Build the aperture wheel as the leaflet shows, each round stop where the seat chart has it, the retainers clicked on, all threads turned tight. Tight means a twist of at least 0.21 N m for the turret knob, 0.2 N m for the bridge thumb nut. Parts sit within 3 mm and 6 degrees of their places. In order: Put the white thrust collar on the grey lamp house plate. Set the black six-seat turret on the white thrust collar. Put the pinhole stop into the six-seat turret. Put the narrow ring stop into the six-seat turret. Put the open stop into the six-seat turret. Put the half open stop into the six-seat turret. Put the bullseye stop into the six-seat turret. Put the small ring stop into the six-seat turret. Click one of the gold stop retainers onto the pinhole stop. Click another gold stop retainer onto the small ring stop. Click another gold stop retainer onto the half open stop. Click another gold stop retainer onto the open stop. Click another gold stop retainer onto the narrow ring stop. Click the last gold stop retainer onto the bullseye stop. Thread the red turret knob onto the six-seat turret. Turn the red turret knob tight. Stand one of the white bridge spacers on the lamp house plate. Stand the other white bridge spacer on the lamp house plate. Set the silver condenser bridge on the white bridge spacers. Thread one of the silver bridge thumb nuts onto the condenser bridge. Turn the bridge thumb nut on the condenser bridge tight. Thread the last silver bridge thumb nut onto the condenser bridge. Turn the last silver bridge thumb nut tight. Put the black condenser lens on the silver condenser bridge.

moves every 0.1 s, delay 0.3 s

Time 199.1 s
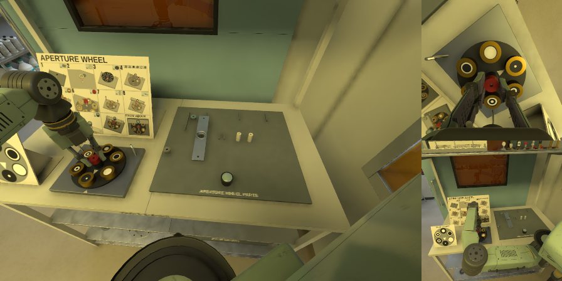C547 R409611332500600500424500435027e407556241

R501500501500550500500
R501500501500551500500
R501500500500550500500
R502500500500551500500
R502500500500552500500
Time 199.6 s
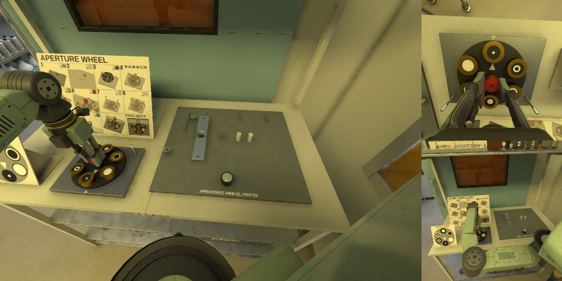C547 R408611332500600500402500522027e406562242

R502499500500551500500
R502499500500551500500e500498500
R502499500500551500500e501494499
R502499499500551500500
R502499499500551500500
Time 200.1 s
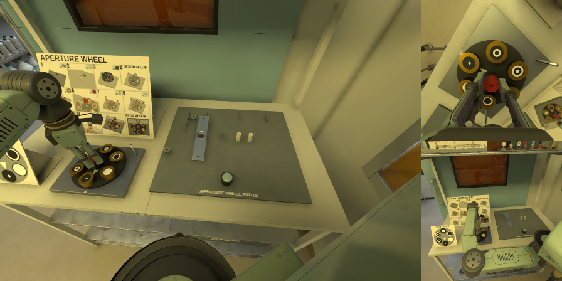C547 R408612332500600500461500592027e406565242

R502499499500542499500
R501500499499520499500
R500500499499506500500
hold
hold
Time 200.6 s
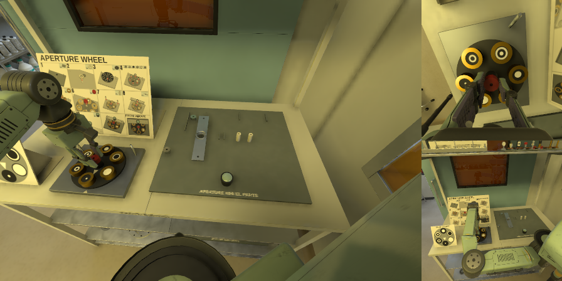C547 R409612332500600501532499595027e405567243

R500500499500501500510
hold
hold
hold
hold
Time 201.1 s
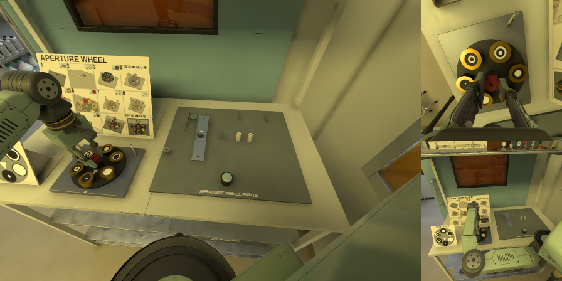C547 R409612332500600500533500594030e405566242

hold
R500494500e501493501
R500485500e504478500
R502474501e506470501
R506465501e506474504
R515466504
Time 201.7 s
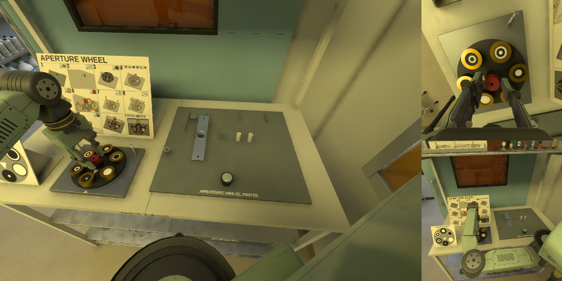C547 R409610332500600500533500594037e406562242

R526477506
R537490509499499500493
R547499512499497500500
R550505513500495500500
R552506513500493500500
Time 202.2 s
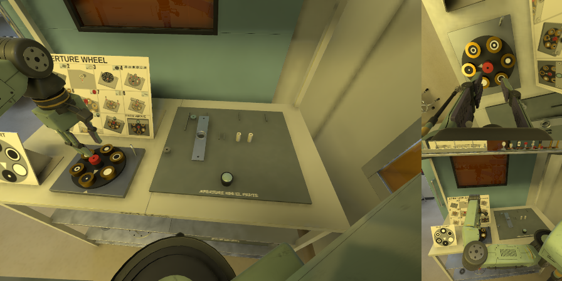C547 R417595334500600500533500594037e408552247

R552506512500492499500
R552506513500492499500
R552506513500492499500
R552506513501491500500
R551507512501491500500e508504536
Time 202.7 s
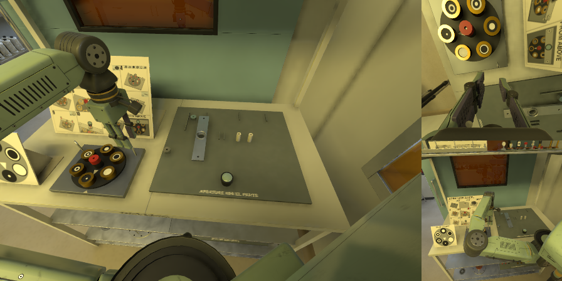C547 R444598341500600500522500598030e411548260

R550506512500492499500e509508539
R551506513500492499500
R551506512500492500500e517503540
R552506512501492500500e519510543
R550506513500492499500
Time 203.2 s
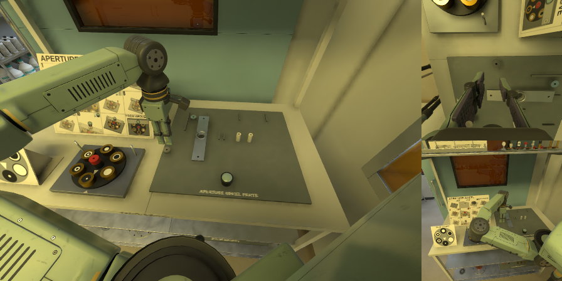C547 R473601348500600500506500600030e417547280

R550506513500491499500
R552506513501491499500
R551506513501492500500e531505537
R551506512500492500500e533513539
R552507512500492499500e536509535
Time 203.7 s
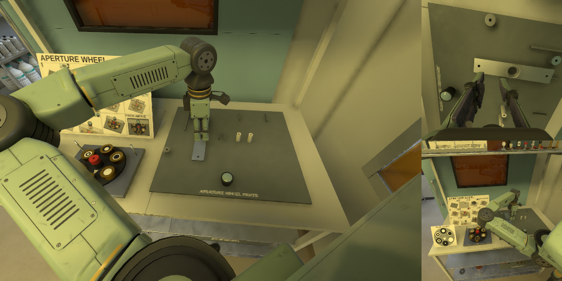C547 R500604355500600499490500600030e431547301

R551506513501492499500e539502530
R546505512501492500500
R539504510501493500500
R530503507501494499500
R521502505501496499500
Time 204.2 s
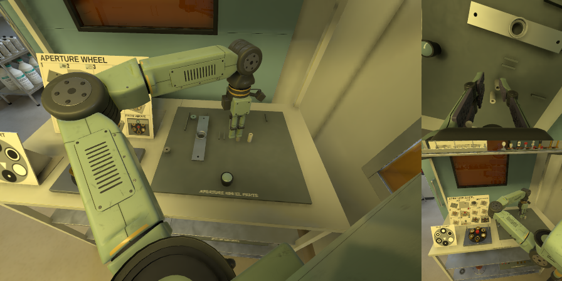C547 R528608362500600499475501597030e451551320

R512501504
R505501502
hold
hold
hold
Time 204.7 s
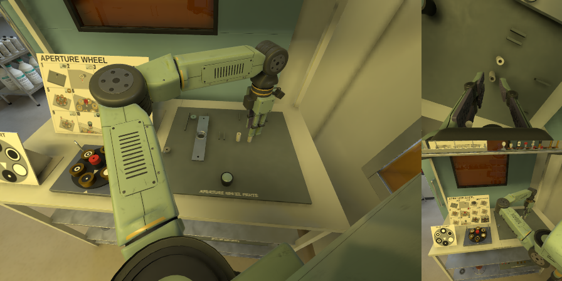C547 R540609365500600500468500595030e460551324

R500509500
R500519500
R500523500
R500520500
R500513500
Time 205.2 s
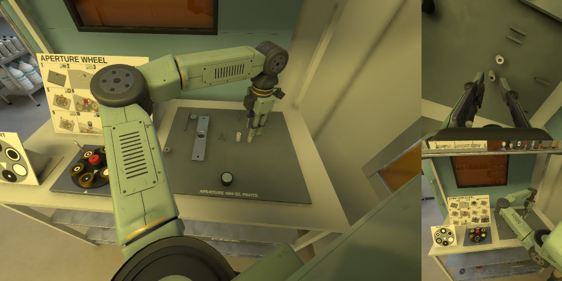C547 R540612365500600500468500595030e459552325

R500506500
hold
hold
R500500500500500500477
hold
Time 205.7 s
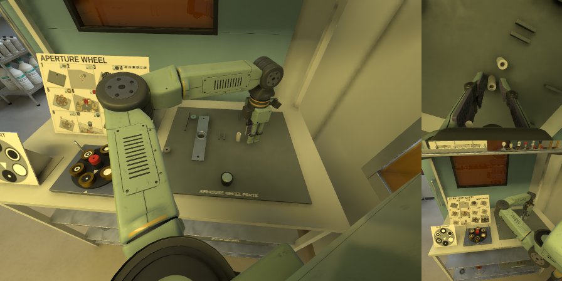C547 R541619365500600500468500595030e459555325

hold
hold
hold
hold
hold
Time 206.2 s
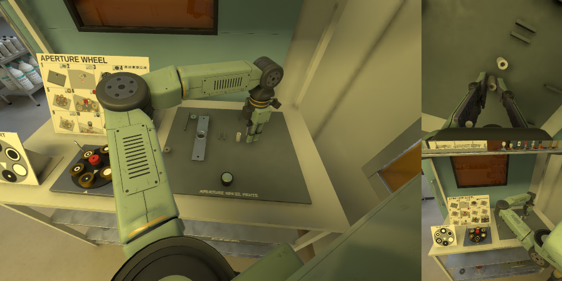C547 R541619365500600500468500595014e459555325

hold
hold
hold
R500490500
R499478500
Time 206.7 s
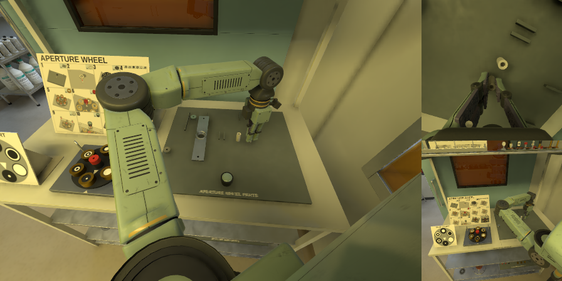C547 R541619365500600500468500595013e459555325

R497465500
R492460499
R478465498
R464476497
R453489496499503500500
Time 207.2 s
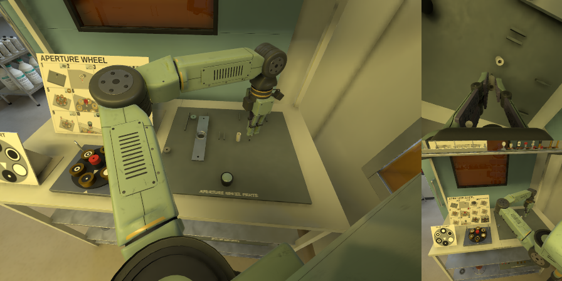C547 R539606365500600500468500595013e458549323

R447497495499506500500
R444500495499508501500
R444500495500510501500
R444501495500512500500
R444501494499512500500
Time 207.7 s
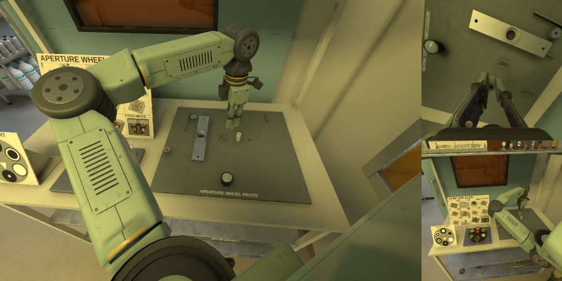C547 R514599362500600500475500597013e440548311

R443501494499512501500
R445500495500512501500
R445500495500512501500
R444501495500512501500
R445501495500512500500e482503468
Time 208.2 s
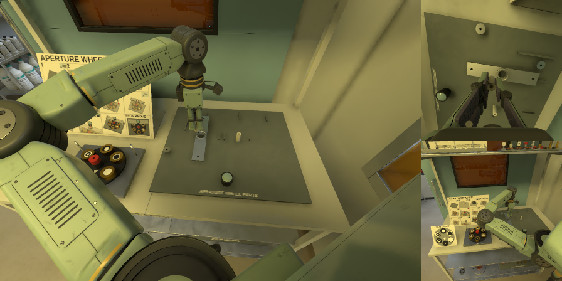C547 R484600359500600500497500600013e422554294

R444500495500512500500e486495467
R444499495500512501500
R444500495500512501500
R443501495500512501500
R445501494500512501500e494495477
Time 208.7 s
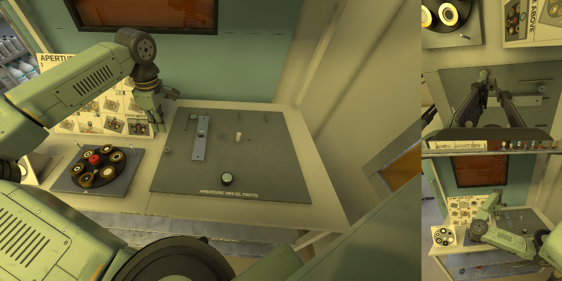C547 R454599356500600500520500598013e413555277

R445500494500512501500e497489480
R444499495500512500500
R445501495500512500500
R445501495500512501500
R445500495500512501500
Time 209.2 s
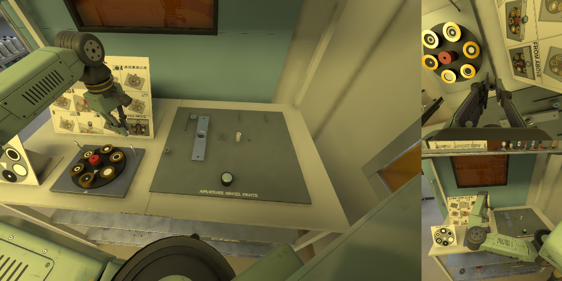C547 R423600353501600500541500591013e409556265

R446500495500512501500
R453501496500511501500
R460500496500509501500
R470500498500506501500
R480500499500504501500
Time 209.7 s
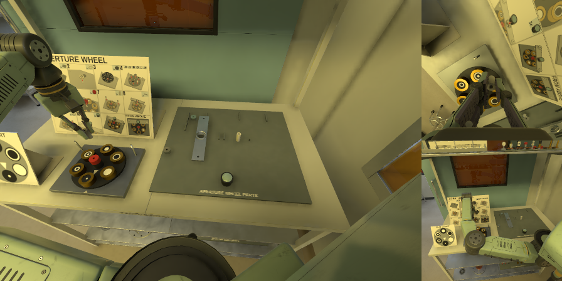C547 R395600350501600500560500580013e408559263

R491500500
hold
hold
hold
R500506500
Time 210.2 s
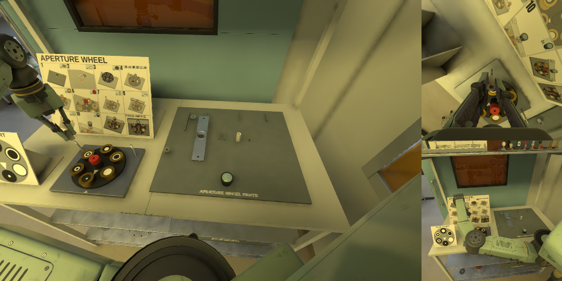C547 R385600349500600500565500576013e408559264

R500512500501500500500
R500513500
R500509501
R500505500
hold
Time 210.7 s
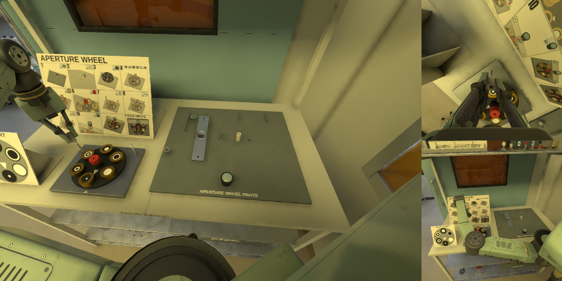C547 R385604349500600500565500576013e408561263

hold
hold
R500508500
R500517500
R500523500
R500524501
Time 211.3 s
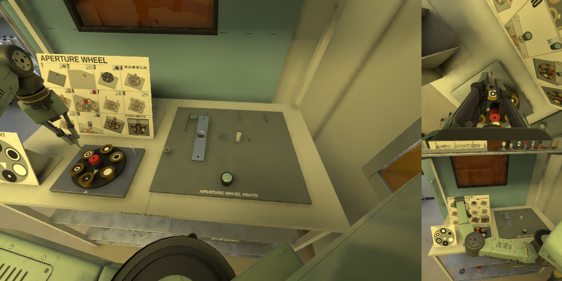C547 R385605349500600501565500576013e407563263

R500519500
R500513500
R500506500
R500502500
hold
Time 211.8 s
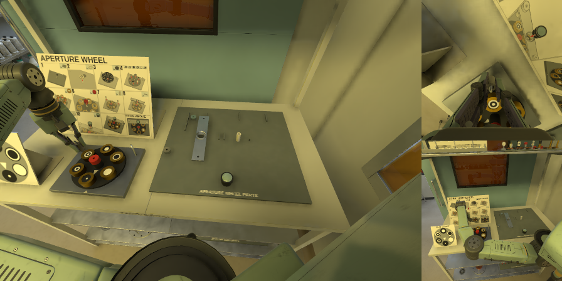C547 R385616349500600500565500576013e406568262

hold
R500501500500500500513
hold
hold
hold
hold
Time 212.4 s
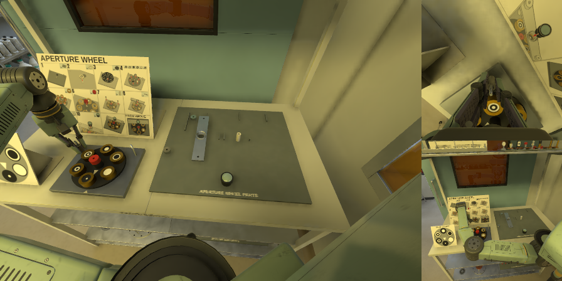C547 R385617349500600500565500576017e406568262

hold
R500494501
R500485500
R500473500
R500462500
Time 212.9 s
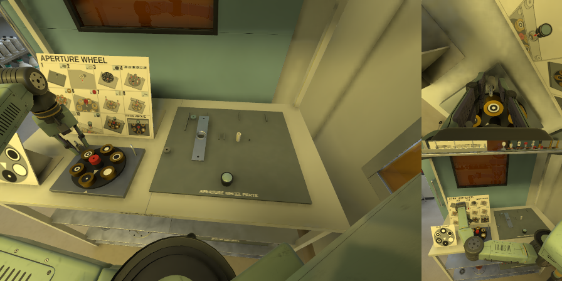C547 R385617349500600501565500576026e406568262

R506459501
R514463501
R526474503499499500504
R540488504499497500500
R549499506500494500500
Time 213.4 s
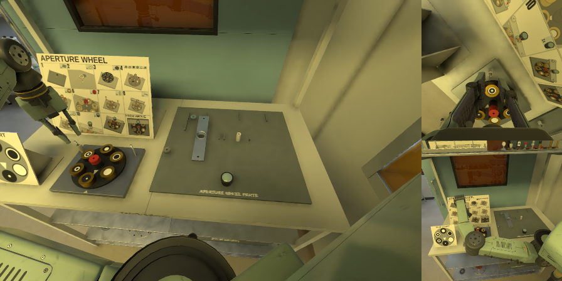C547 R388598349500600501565500576026e408558263

R552504506500490499500
R554506506500488499500
R554507506500487499500
R554506506500486499500
R554506506500485499500
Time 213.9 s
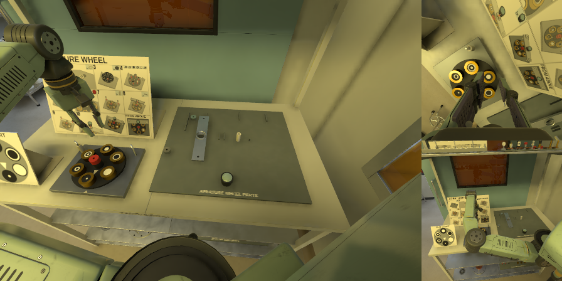C547 R413597352499600500554500584030e409556264

R554506506500485499500
R555506506500485499500
R553506505500486499500
R554506506500486499500
R554506506500486500500
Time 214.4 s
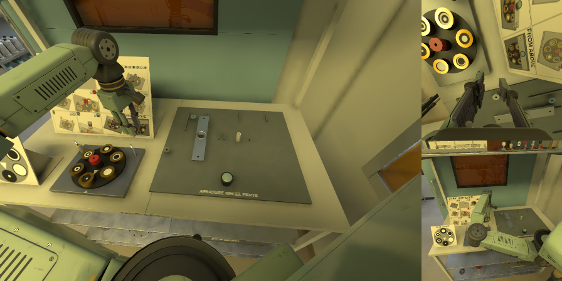C547 R442600356500600500530500595030e412553272

R554506506500485500500
R555506506500485499500
R554505506500485499500
R553505506500486499500e518506533
R554506506501486499500e520509535
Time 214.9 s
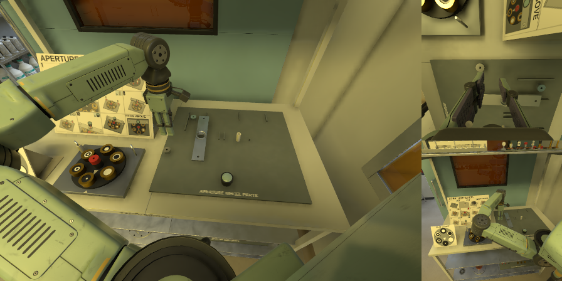C547 R472603359499600500503500600030e420548286

R554506506501486500500e524502533
R555506505500485500500e529495532
R555505506500485499500e531497531
R553506506500485499500e531509533
R549505505500486500500e530511530
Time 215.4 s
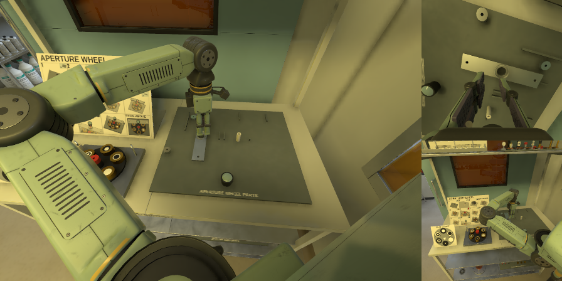C547 R501606362499600500476500597030e432548304

R542505505501488500500
R533503504501491499500
R524502502500494499500
R513501501500497499500
hold
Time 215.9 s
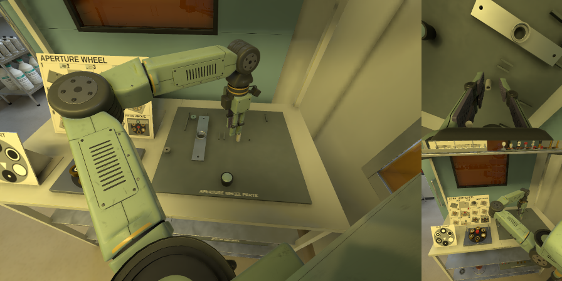C547 R526609365500600500454500589030e449551318

R501500500501500500500
hold
hold
R499510501
R500520502
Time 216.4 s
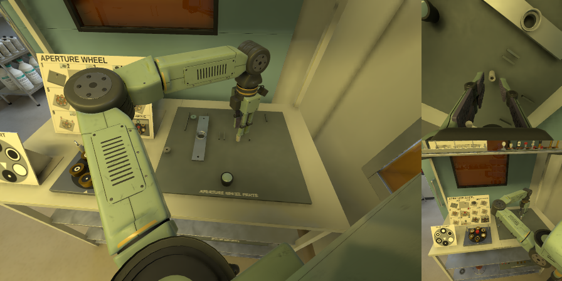C547 R529609365500600500452500587030e451550320

R500523501
R500520500
R499513500
R500506501
hold
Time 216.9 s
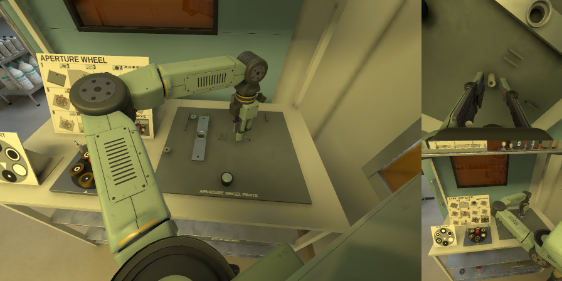C547 R529618366500600500452500588030e451554321

hold
R500500500500500500478
hold
hold
hold
hold
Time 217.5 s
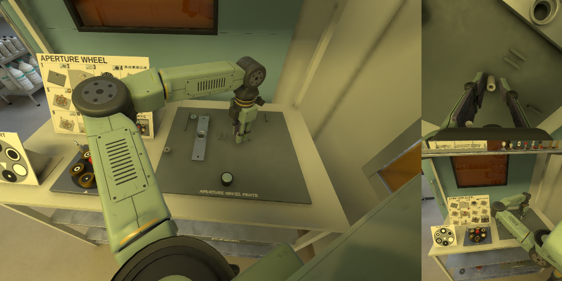C547 R529620366500600501452500588027e451555321

hold
hold
hold
hold
hold
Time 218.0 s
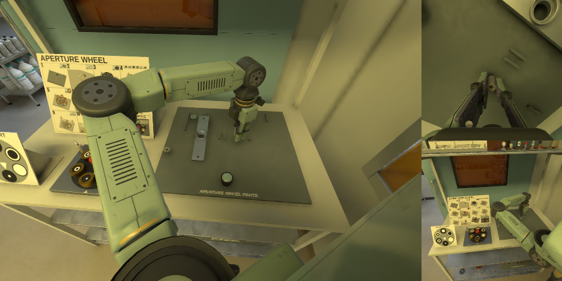C547 R529620366500600501452500588013e451555321

R500493499
R500484499
R498475500
R495470500
R488470498
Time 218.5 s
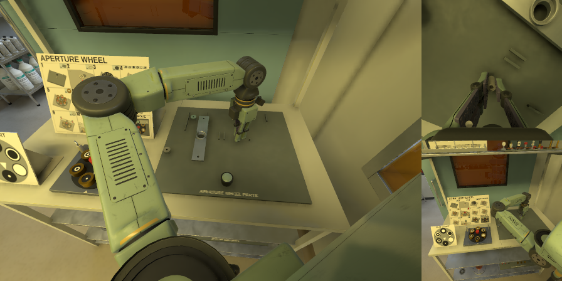C547 R529617366500600500452500588013e451553320

R480477495
R470485493499503500500
R463492492499507500500
R458497491499511500500
R457499491500515500500
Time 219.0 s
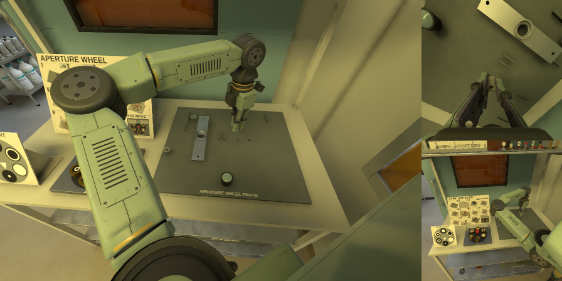C547 R522603364500600501452499588013e445548314

R458499491500517501500
R457499491500518501500
R457499491499519500500
R458499491499518500500
R458499491500518501500
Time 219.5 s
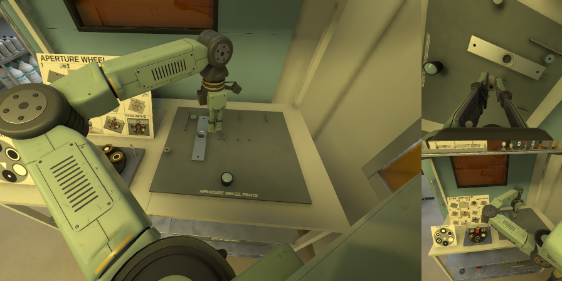C547 R500602359500600501476499597013e428551301

R458499491500518501500
R458499491500518501500
R458499492500518500500e485499470
R459499492499518500500e488495471
R458499491499518501500
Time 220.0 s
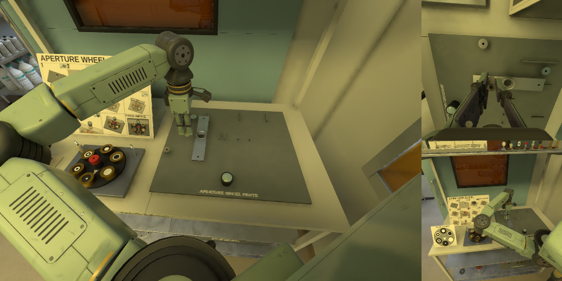C547 R477601354500600501510499599013e417557286

R458499491500518501500e490498471
R458499491500518501500e492493470
R460499491500519500500e493498474
R464499492500518500500e493507480
R469499494500517501500e495507486
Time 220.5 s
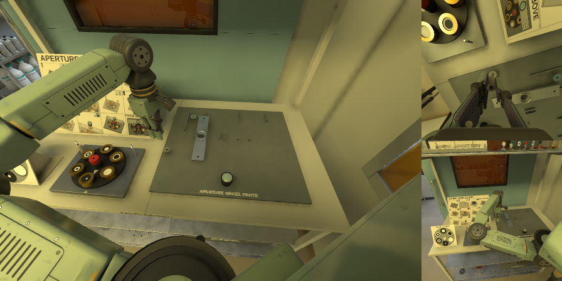C547 R454601349500600500543500590013e411556270

R475499495500516501500e497500486
R482500496500512500500e500492489
R487500497500507500500e501491491
hold
R498500500
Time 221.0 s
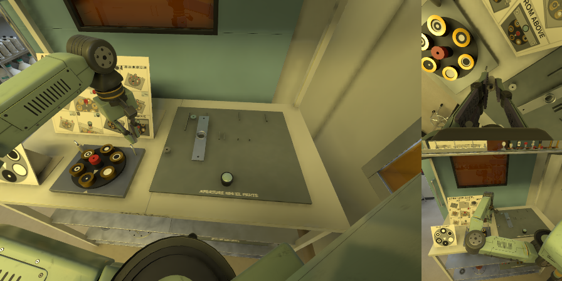C547 R437600345500600500569500572013e408556261

hold
hold
R500506499
R501512499
R501513500
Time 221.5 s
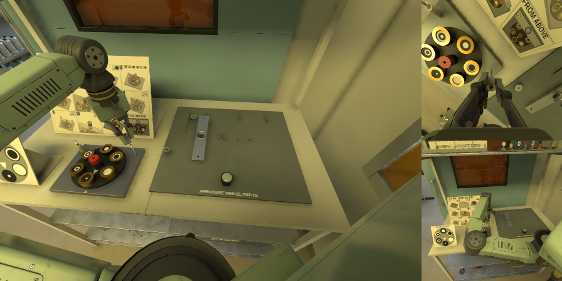C547 R435600345500600500572500570013e409555260

R501509500
R500504500
hold
hold
hold
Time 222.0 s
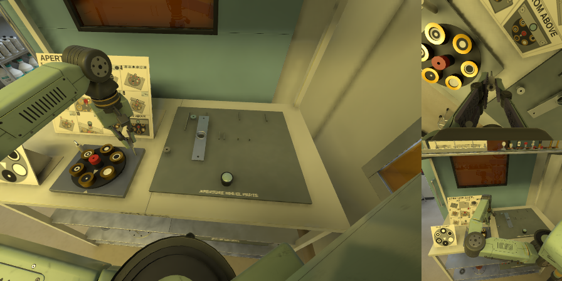C547 R435605345500600500572500570013e408558259

R500509500
R500518500
R500523500
R500523500
R500519500
R500514500
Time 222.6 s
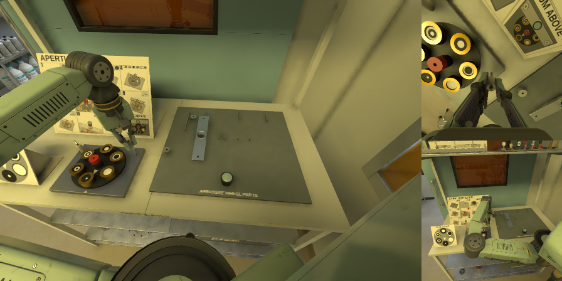C547 R435610345500600500572500570013e407561259

R500507500
hold
hold
R501501500500500500513
hold
